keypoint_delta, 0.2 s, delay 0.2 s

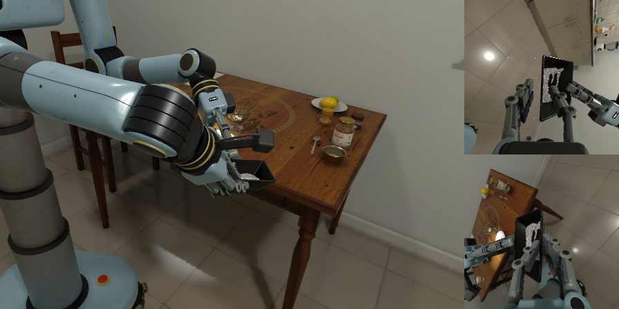R 29 325 462, 43 72 54, 11 55 -83, 4. L 24 339 572, 38 58 -71, 6 -79 -61, 32. Camera 559, 4 50 86, 100 -7 0

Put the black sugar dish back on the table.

R500500500501502496500497504 L504511486501499501501499501
